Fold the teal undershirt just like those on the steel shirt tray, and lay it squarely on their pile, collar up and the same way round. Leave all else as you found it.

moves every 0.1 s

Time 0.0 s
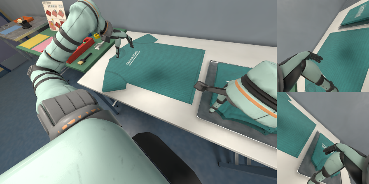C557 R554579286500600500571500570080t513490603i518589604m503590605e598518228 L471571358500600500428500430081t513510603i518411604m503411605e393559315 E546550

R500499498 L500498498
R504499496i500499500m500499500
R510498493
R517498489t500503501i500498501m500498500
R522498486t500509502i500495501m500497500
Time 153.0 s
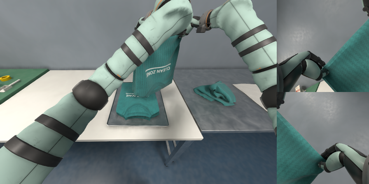C541 R549526385475582551464443574003t510535603i518550605m503552605e594544291 L501526362475582552536557426003t514466603i518452605m502451605e464547297 E500530

hold
hold
hold
hold
hold
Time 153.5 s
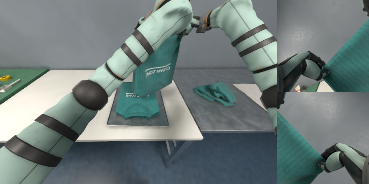C541 R549526385475582551464443574003t510535603i518550605m503552605e594544291 L501526362475582552536557426003t514466603i518452605m502451605e464547297 E500530

hold
hold
hold
hold
hold
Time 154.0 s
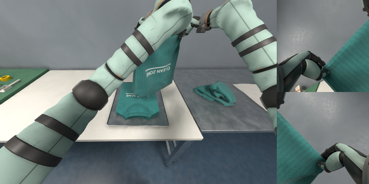C541 R549526385475582551464443574003t510535603i518550605m503552605e594544291 L501526362475582552536557426003t514466603i518452605m502451605e464547297 E500530

hold
hold
hold
hold
hold
hold
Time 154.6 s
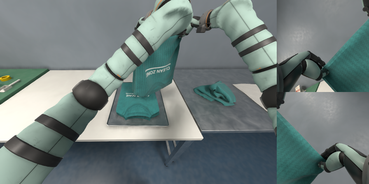C541 R549526385475582551464443574003t510535603i518550605m503552605e594544291 L501526362475582552536557426003t514466603i518452605m502451605e464547297 E500530

hold
hold
hold
Le492491502
L499498498e485481503
Le483476502
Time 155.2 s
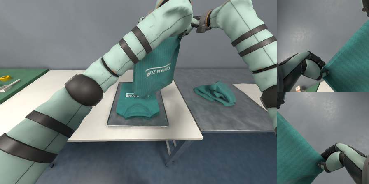C541 R549526385475582551464443574003t510535603i518550605m503552605e594544290 L501526362475582552536558427003t514466603i518451605m502451605e461543298 E500530

Le482473500
Le484470498
Le485468495
Le489467493
Re497502502 Le492466490
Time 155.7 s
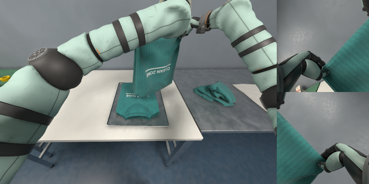C541 R549526385475582551464443574003t510535603i518550605m503552605e594544291 L501526362474581552536558427003t514466603i518451605m502451605e453526296 E500530

Le495466487
R498498496 L497497496e497474489
R497498492500501500500 L495497494499502499500e493487495
R495498489499503499500 L493498492498503499500
R492498485498504499500 L490498490498504499500
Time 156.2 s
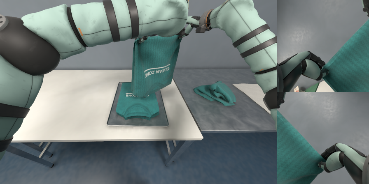C541 R548526382477583551466444575003t510535603i518549605m503552605e596544290 L499526360477583551534556425003t514466603i518451605m502451605e448514292 E500530

R490497481498504499500 L488498488498504499500
R490497478498505499500 L487498486497505499500
R490498476498505499500 L487498484497505499500
R490498476497505499500 L486498484497505499500
R490498476497504499500 L487499485497505499500
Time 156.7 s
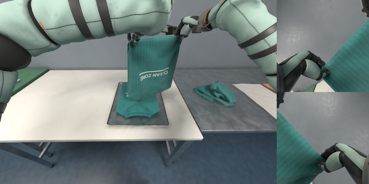C541 R543526370483585550473447581003t510535603i518549605m503552605e600542286 L492526353483585550527552419003t515467603i518451605m502451605e436512291 E500530

R490499477497504499500 L487499485497504499500
R490499477497505499500 L487499484497504499500
R490498476497505499500 L487499484497504499500
R490498476497504499500 L488499484497504499500
R490499476497504499500 L489499484497504499500
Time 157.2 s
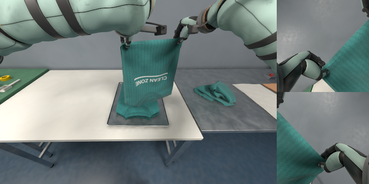C541 R538526358489588547479452585003t510535603i518549605m503552605e602538284 L486526345489588547521548415002t515467603i518451605m502451605e424511289 E500530

R490499476497504499500 L489499484497504500500
R491499477496504500500 L489499484496504500500
R491499477496504500500 L489499484496504499500
R491500476497504499500t507527485 L489500484497504499500
R491499476497504499500 L490500484497504500500
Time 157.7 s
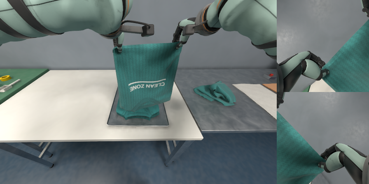C541 R534527345493590543486457589003t509535603i518549605m503552605e603532283 L481527336493590542514543411002t515467603i518451605m502452605e415511286 E500530

R491499476497504499500 L490499483497504500500
R492499476497503499500 L491499483497503499500
R492500477496503500500 L491500483497503499500
R492500477496504500500 L492500483496504500500
R492500476497503499500 L492500482496504500500
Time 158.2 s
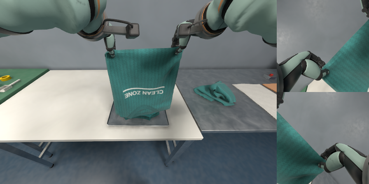C541 R529528332497593538492462592003t509535603i518549605m503551605e601525281 L476528327497593537508537408002t515467603i518451605m502452605e407510281 E500530

R493500476497503499500 L492501482497503500500
R494500476496503500500 L492501482497503500500
R494500476496503500500 L493500481496503500500
R494501475496503500500 L494500481496502500500
R494501475497503500500i499480490 L494501481497502500500
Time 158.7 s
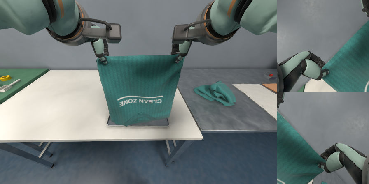C541 R526530319499595532497468595003t509534603i518549605m503551605e599516278 L472529317499595532503532405002t516467603i518451605m502452605e401509276 E500530

R495501476497502500500 L495502480497502500500
R496501477496501500500 L496502480496502500500
R497501479496501500500 L497501482496502500500
R497501483497501500500 L498500485497501500500
R498500487498501500500 L499500488498500500500e498500499
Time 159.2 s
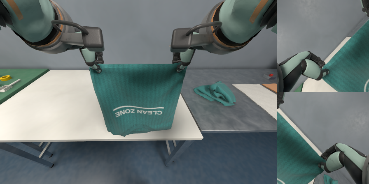C541 R524531309500596527500473596003t508534603i516549605m503551605e598510274 L471531308500596527500527404002t516467603i518451605m502452605e397507272 E500530

R499499491 L499500491
R500499495 L500499496499501500500
hold
R500498499499501499500 L500498499
hold
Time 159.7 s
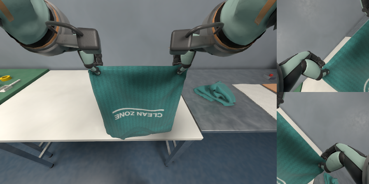C541 R524531307501597526500474597003t508534603i516548605m503551605e597508273 L470531307500597526500526403002t516467603i518451605m502452605e396508272 E500530

R500498499500500500500
hold
hold
hold
hold
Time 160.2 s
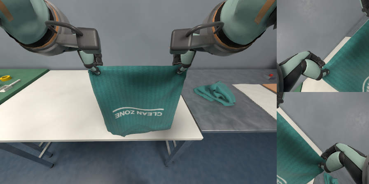C541 R524531307500597526500474597003t508534603i516548605m503551605e598508273 L470531307500597526500526403002t516466603i518451605m502452605e396508272 E500530

R501499498 L501499499
hold
L501498499
hold
hold
